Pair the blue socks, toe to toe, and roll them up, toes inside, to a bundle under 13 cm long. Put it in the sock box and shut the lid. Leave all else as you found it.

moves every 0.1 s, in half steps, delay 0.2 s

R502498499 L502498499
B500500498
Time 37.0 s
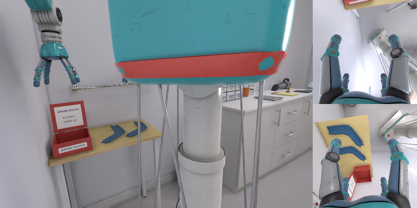C513 R471516479500600500458500409126t500427623i572500623m500572623r428500623e542460492 L420510386500600499542500591126t500573623i573500623m500427623r427500623e436416329

B500500494
B500500486
L504496498 B500500478
R506496499 B500499472
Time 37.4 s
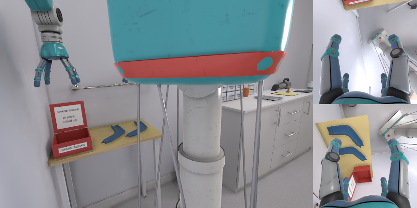C513 R474517480500600500456500410126t500427623i572500623m500572623r428500623e544461492 L420511388501600499544500590126t500573623i573500623m500427623r427500623e435416330

L504496500 B500498467
B500497461
B500496455
B500494450
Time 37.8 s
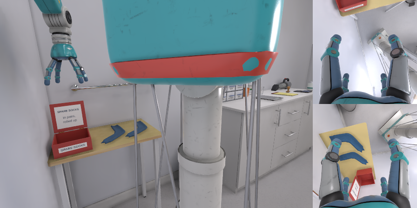C513 R486516484500600500448500415126t500427623i572500623m500572623r428500623e558460489 L424510397500600499552500585126t500573623i573500623m500427623r427500623e433416339

B500492446
B500490442
R503498501 L501498502 B500488439
B499486435
